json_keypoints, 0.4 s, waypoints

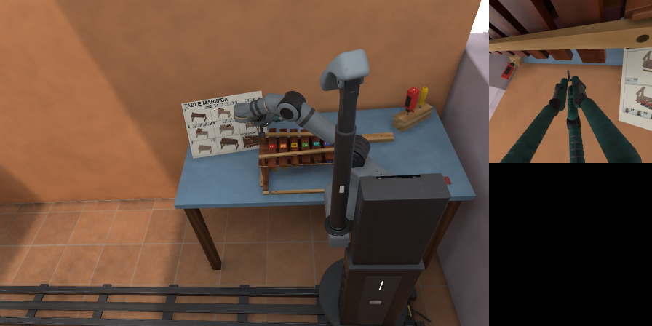R 551 359 228, 58 -50 -64, -16 70 -69, 11. Base. Camera -740 295 1329, 67 15 -73, 6 -99 -15
{"arm": {"points": [480.7, 419.5, 304.6, 553.0, 348.5, 238.4, 548.0, 370.3, 216.8]}, "base": [0.0, 0.0, 0.000]}

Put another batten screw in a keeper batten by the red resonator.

{"arm": {"points": [399.6, 487.0, 298.0, 490.4, 412.5, 269.8, 497.4, 433.2, 251.7]}, "base": [0.0, 0.6, 0.000]}
